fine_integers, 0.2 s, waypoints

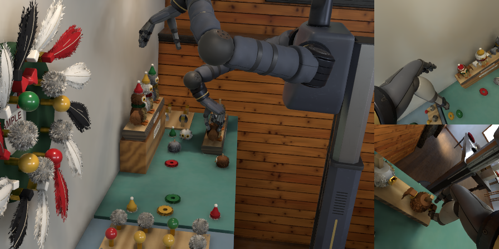R 389 -147 96, 2 6 -100, -100 -7 -2, 15, tips 15 26 124, 15 68 126, 6 44 67, -10 41 59, -22 40 54. L 554 134 482, 0 0 -100, -100 0 0, 96, tips 15 12 123, 21 -106 124, 4 -106 125, -13 -107 122, -28 -104 102. Base. Camera 198 1539 775, 17 -91 -37, -98 -20 5
38947,-14732,9575,-22589,20981,477,1533,1538,2573,12425,1540,6815,12583,645,4397,6740,-970,4146,5925,-2175,3962,5381,55402,13382,48173,22214,-22207,2,9600,1509,1199,12309,2107,-10566,12423,400,-10620,12530,-1251,-10689,12155,-2812,-10438,10221,0,0,0

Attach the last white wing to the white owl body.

39147,-15302,12228,-21998,21526,445,1960,1545,2261,12428,1569,7108,12579,645,4343,7266,-970,4046,6507,-2155,3938,5915,55386,13378,48174,22215,-22209,3,9600,1509,1199,12309,2107,-10566,12423,400,-10620,12530,-1251,-10689,12155,-2812,-10438,10221,8,-1,2
